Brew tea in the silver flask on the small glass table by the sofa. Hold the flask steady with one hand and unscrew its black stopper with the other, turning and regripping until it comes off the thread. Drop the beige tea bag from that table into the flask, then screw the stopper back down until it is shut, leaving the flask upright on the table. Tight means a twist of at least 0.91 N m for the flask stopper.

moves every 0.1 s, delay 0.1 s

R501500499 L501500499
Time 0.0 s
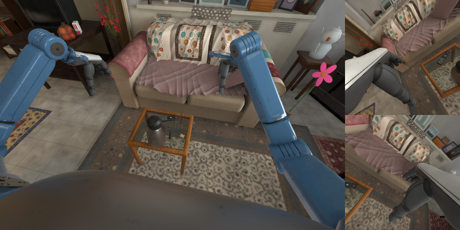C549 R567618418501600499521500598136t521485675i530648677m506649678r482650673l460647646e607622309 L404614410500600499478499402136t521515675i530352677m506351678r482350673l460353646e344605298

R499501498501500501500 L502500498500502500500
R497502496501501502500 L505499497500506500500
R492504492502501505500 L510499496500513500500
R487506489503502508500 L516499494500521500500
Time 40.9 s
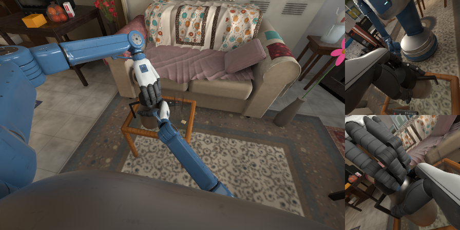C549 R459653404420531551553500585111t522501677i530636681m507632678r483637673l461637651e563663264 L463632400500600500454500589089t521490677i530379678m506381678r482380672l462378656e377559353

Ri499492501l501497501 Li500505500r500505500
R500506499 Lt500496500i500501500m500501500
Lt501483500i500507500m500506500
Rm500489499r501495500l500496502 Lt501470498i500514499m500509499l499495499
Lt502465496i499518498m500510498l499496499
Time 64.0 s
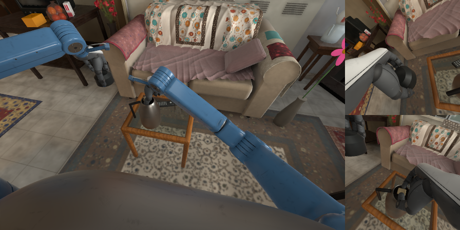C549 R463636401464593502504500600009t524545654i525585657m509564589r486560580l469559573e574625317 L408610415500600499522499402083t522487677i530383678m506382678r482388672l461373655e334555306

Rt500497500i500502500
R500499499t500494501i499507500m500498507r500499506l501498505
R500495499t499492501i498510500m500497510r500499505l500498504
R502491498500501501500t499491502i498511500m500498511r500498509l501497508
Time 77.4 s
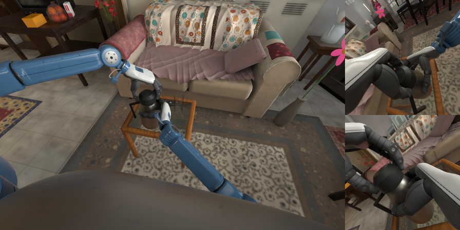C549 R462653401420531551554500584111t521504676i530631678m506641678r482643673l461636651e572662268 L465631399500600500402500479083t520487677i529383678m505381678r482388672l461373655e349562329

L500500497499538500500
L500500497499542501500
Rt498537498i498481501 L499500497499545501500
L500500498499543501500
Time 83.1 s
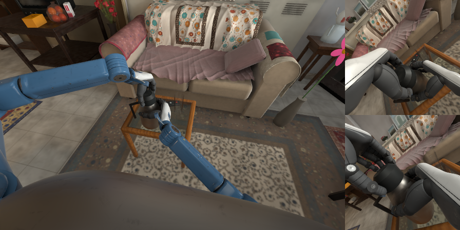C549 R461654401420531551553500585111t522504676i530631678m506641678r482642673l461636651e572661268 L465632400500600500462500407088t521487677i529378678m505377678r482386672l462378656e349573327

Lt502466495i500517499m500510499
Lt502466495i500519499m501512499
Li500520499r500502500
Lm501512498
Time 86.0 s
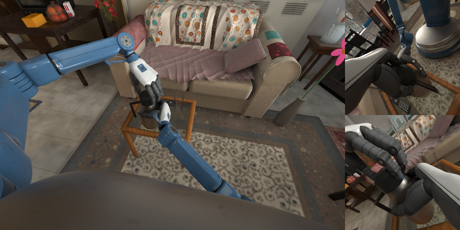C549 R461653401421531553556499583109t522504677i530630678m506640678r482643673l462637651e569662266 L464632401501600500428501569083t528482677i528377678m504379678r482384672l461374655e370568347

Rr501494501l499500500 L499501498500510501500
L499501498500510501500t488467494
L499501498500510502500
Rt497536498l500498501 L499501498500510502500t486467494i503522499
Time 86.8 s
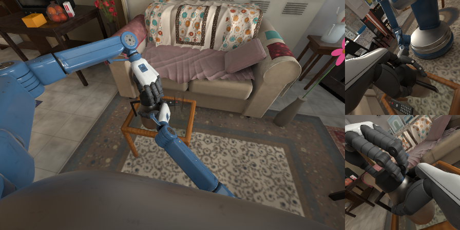C549 R461653401424532557559498580108t522505677i529630678m506640678r482643673l461637651e565663264 L464632401501600500433501574083t523482677i530377678m506377678r482384672l461374655e371568348

hold
Rt496533498i500483501
R500500499t498516500i500492500m500496500r500497501
Rt500499500i499500500m500500501r499500500l500499500
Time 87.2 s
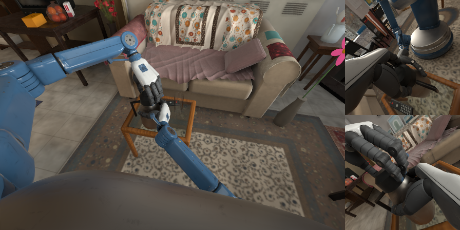C549 R461653401424532557559498581108t522505677i529630678m506640678r482643673l461638651e565663264 L464632401501600500433501574083t523482677i530377678m506377678r482384672l461374655e371568348

R500499499i500501500m500501500r500501500l499500500
hold
Rt499500500i500500501m500501500r501502500l500502499 Lt497467494i499519499m501513499
Rt499499500i500500501m500501500r500502500l500503499
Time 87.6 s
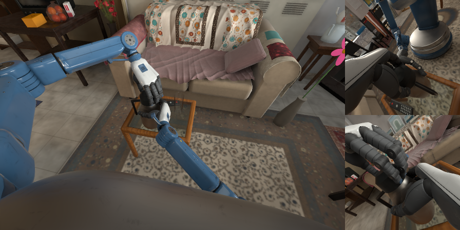C549 R462653401423532555558498582114t523503676i530633678m506642678r482644673l461637651e567663265 L463632401501600500434501575083t515483676i531379678m507377678r482384672l461374655e372568348

Rt499495500i500503500m500504500r500504500l500504498 Lt501467494
Rt498489500i500507500m500508500r500504500l500506497
Rt499487500i500509500l500508495 Lt503467494m500514498
Rt499489499i500512498m500503500l500506497 L501500499
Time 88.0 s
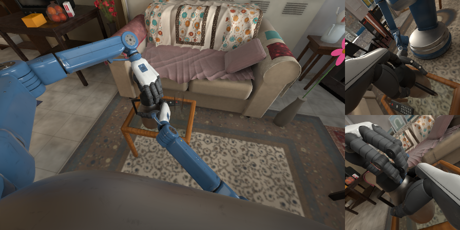C549 R461653401422532554557499582125t522497677i530639678m505647678r482648673l461641649e568662265 L464632401501600500435501576084t515482676i531379678m507376678r482384672l461374655e372568348

R505499497t500493499i500509497m500499500 Lt505467495
R511498493500499501500
R522494486500497501500l499502499e529498497 Lt506466495
R534489479500496501500e546496495
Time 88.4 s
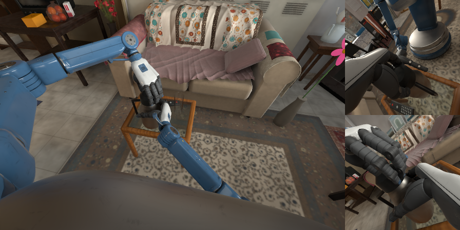C549 R463652400422531554556499583136t521484675i530648677m505649678r483649673l461646647e570663264 L464632401501600500435501576084t516483676i531379678m507377678r482384672l461374655e372568348

R541485475500496501500i500503499e554494491 Lt506466495m499514499
R544484473500496501500i500502499e555492489
R544481472e553490487 Lt506466494i498519498m499513498
R543480472e550488485
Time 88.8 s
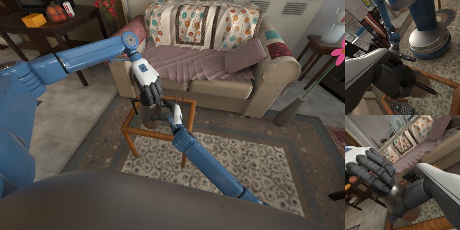C549 R479647389419531550552500585136t521484675i530647678m505649678r483649673l460647646e590661259 L464632401501600500436501577084t518483676i531379678m507377678r482384672l461374655e372569348

R540480474i500504499e545487485 L500498499
R535482477e540487486 L500495499t505466495
R527487482 L501488499
R518492488 L501480499501499500500
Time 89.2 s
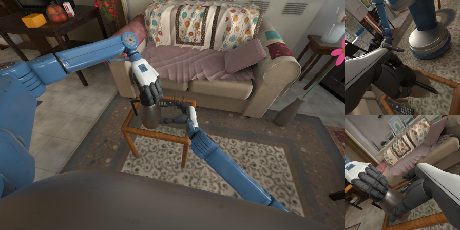C549 R496638378419531549552500585136t522484675i530646678m505649678r483649673l460647646e609657251 L463632401501600500436501577084t521483677i530378678m506377678r482384672l461374655e372568348

R509495493 L502477498501491500500
R504498497 L502479496500480500500
R501500499 L502485495500472500500e476491483
L503491494500468499500e473493479
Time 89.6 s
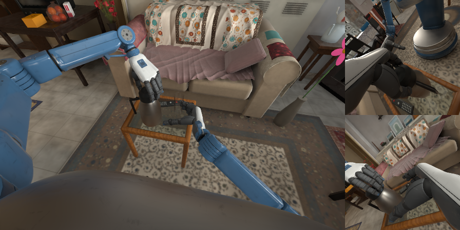C549 R501636375418531549551501586136t521484675i530647678m505649678r483649673l460647646e614655248 L464624400500600501422500562084t522483677i530378678m506377678r482384672l461374655e365565344

L504496494500466499500e472496476
L504497494501465498500e473495475
L504496494501465498500e474493475
L504496494501465498500e477491477
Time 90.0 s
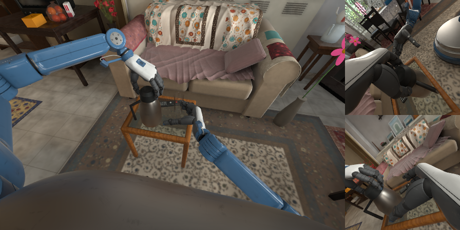C549 R501636375418531549551501586136t521484675i530647677m505649678r483649673l460647646e614655248 L465624398499600500402499522083t522483677i530378678m506377678r482384672l461374655e356564336

R501501499 L504496494501467498500e481492480
L504496494502470498500e486494484
L504496494502471499500e490495488
L504496495501472499500e493495492
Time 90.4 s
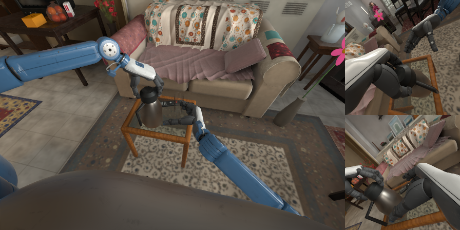C549 R501636375418531549551500586136t521484675i530647678m505649678r483649673l460647646e615655248 L467623396499600500404499472083t522483677i530378678m506378678r482384672l461374655e348560328

L504496496501472499500e497499496
L504496496501472500500
L504497495501472500500
L504496496502471500500
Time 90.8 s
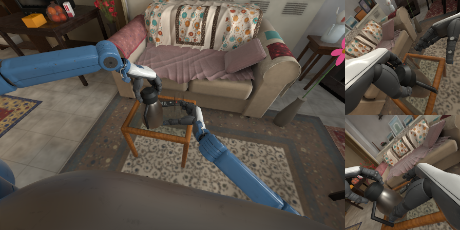C549 R501636375418531549551500586136t521484675i530647677m505649678r483649673l460647646e615655248 L468624394499600499425499434083t522483677i530378678m506378678r482384672l461374655e346560325

L505496497502469500500
L505497497501467501500
L505497497500466501500
L505497497500465501500e528504530
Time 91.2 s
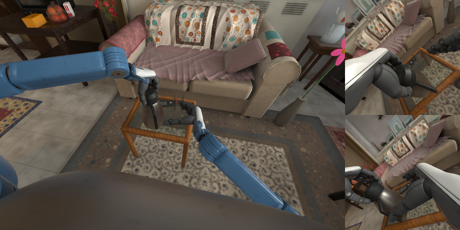C549 R501636375418531549551500586136t521484675i530647678m505649678r483649673l460647646e615655248 L469623393500600500463500407083t522483677i530378678m506378678r482384672l461374655e350563330

L505496497500465502500e534502534
L505497496500467502500e537505533
L505497496500468502500e537507531
L504501497500472502500e536506527
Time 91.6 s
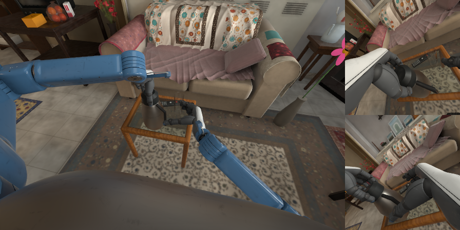C549 R501636375418531549551500586136t521484675i530647678m505649678r483649673l460647646e614655248 L470623392501600500521499402083t522483677i530378678m506378678r482384672l461374655e365566344

L503508498500479503500e530507521
L502514499500487502500e519509512
R500500499 L502516499500494502500e510509506
L501512499e506506503
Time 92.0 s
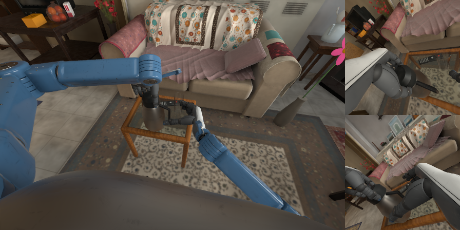C549 R501636375418531549551501586136t521484675i530647678m505649678r483649673l460647646e614655248 L471627391500600500546500411083t522483677i530378678m506378678r482384672l461374655e372569349

L501507499500500501500e504502502
L500503499e501498501
hold
hold
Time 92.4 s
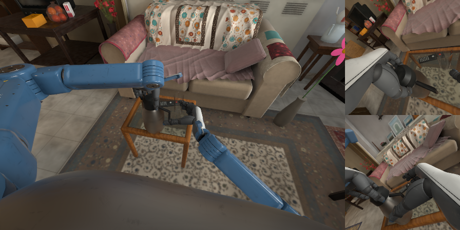C549 R501636375418531549551500586136t521484675i530647678m505649678r483649673l460647646e614655249 L471631392499600500547500412083t522482677i530378678m506377678r482384672l461374655e374571349

hold
hold
L501504498t501480498i499512500m500508500l500499500
Lt500497500i500502500m500501500l500499500
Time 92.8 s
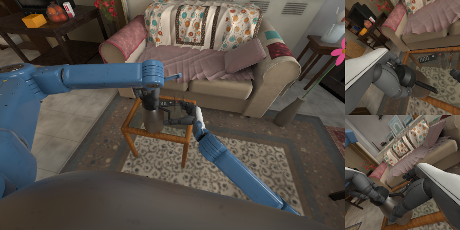C549 R501636375418531549551500586136t521484675i530647678m505649678r483649673l460647646e614655249 L471631392499600500547500412083t522482677i530378678m506377678r482384672l461374655e374571349

L501503498t500501500i500499500m500499500r500499500
hold
Lt500501500r500498500l500498499
Lt500502500i500501500m500501500r500498500
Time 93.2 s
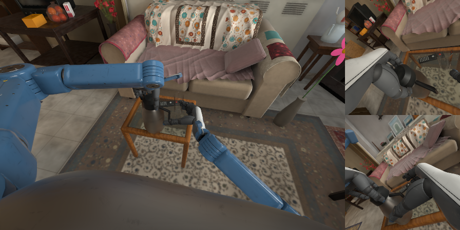C549 R501636375418531549551500586136t521484675i530647678m505649678r483649673l460647646e614655249 L471632392499600500547500412088t522483677i530375678m505374678r482383672l461375656e374571349

Lt500505500i500498500m500497500r500495500l499494498
Lt500510500i500493500m500493500r500490500l499491497
L500498498t500513500i500489500m500489500r500488500l500490497
L500492498t499513500i500489500m500487500r500488500l500490496
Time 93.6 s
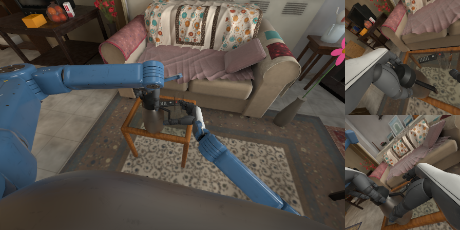C549 R501636375418531549551500586136t521484675i530647678m505649678r483649673l460647646e614655249 L471632392499600500547500412097t522489677i530371678m506370678r482377673l461372655e374571349

L500482499t499509500i500493500m500493500r500492500l499489495
L501473499i500499500m500499500e500479504
L501465499i500503500m500503500r500498500l500497499e502462506
L501462499i500504500m500503500e501455505
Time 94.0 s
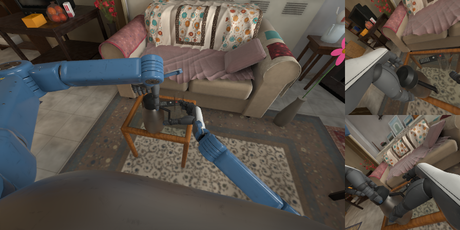C549 R501636375418531549551500586136t521484675i530647678m505649678r483649673l460647646e614655249 L471625391499600500547500412121t521502677i530360678m505360678r482365673l460359649e374567350

L501466499i500503500m500503500l500502501e500459503
L500473499m500503500l500501501e502465501
L500482499l500501500e500474500
L501489500e500482500
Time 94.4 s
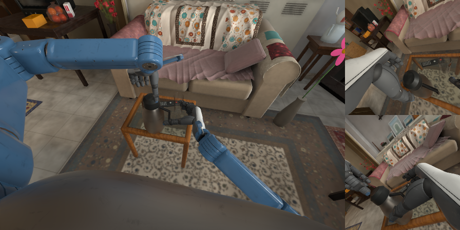C549 R501636376418530549551500586136t521484675i530647678m505649678r483649673l460647646e614655249 L471611391499600500547501412117t521502677i530365678m505364678r482364673l461362650e373550351

L501495500l500501501
Ll500503502
Ll500502501
Ll500501500
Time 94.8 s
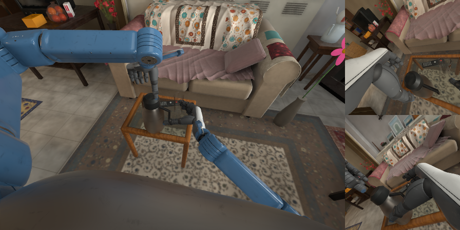C549 R501636375418530549551500586136t521484675i530647678m505649678r483649673l460647646e614655249 L471607391499600500547500412116t521502677i530365678m506365678r482364673l461363651e374546351

Ll500498499
hold
Ll499495498
hold
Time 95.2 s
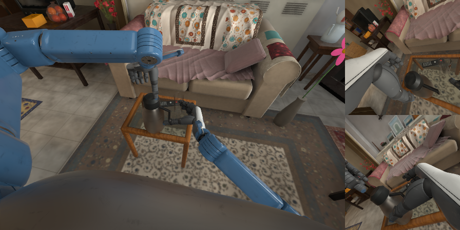C549 R501636375418531549551500586136t521484675i530647678m505649678r483649673l460647646e614655249 L471607391499600500547500412116t521502677i530365678m506365678r482364673l462366652e374546351

hold
hold
hold
hold
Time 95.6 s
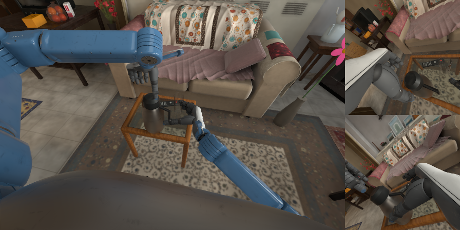C549 R501636375418531549551500586136t521484675i530647678m505649678r483649673l460647646e614655249 L471607391499600500547500412116t521502677i530365678m506365678r482364673l461365652e374546351

hold
hold
hold
hold
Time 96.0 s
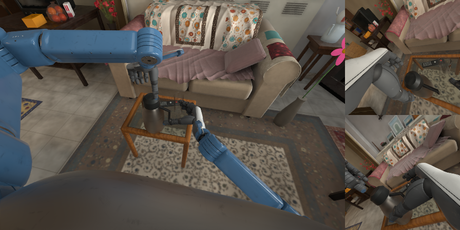C549 R501636375418531549551500586136t521484675i530647678m505649678r483649673l460647646e614655249 L471607391499600500547500412116t521502677i530365678m506365678r482364673l461365652e374546351

done
